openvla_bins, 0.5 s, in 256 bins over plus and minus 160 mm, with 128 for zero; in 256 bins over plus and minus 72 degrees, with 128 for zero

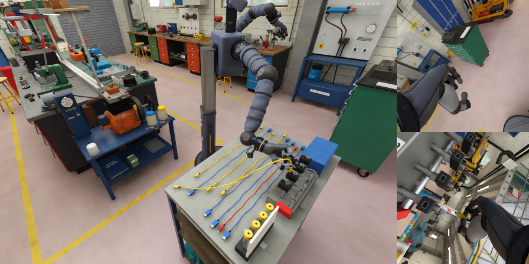R 374 154 732, 21 67 -71, 98 -16 13, 0, tips 19 42 104, 18 63 106, 6 45 63, -10 43 55, -22 42 50. L 580 -657 1307, 4 81 59, -98 15 -13, 13, tips 17 -27 106, 17 -67 107, 6 -43 74, -10 -40 66, -21 -39 60. Base. Camera 807, -4 -81 -59

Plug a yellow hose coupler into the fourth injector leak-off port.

132 147 127 125 126 128 0 128 128 128 128 128 128 128 128 128 128 128 128 128 128 128 128 128 128 128 128 128 35 128 128 128 128 128 128 128 128 128 128 128 128 128 128 128 128 128 128
